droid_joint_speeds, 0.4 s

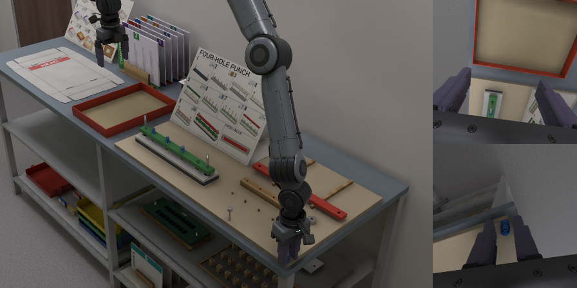R joints -8 53 -107 29 23 20 29, -56 -673 39, 0 0 -100, -99 16 0, 27. L joints -44 78 -43 139 -4 -57 -6, 40 291 266, 0 0 -100, 100 0 0, 94. Torso joints 735. Base. Camera -1023 -1422 1145, 58 62 -53, 74 -67 2

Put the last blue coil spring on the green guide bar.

[-0.01, -0.01, 0.00, -0.01, 0.00, 0.00, 0.00, 1.00, 0.00, 0.00, 0.00, 0.00, 0.00, 0.00, 0.00, 0.00, 0.000, 0.000, 0.000, 0.000]
